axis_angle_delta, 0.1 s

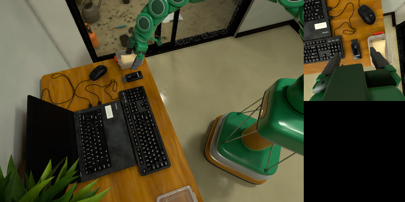R 837 164 901, 30 30 -90, 71 -70 0, 94. Camera 491 631 1545, 21 -42 -88, -89 -45 0

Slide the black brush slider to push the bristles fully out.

done
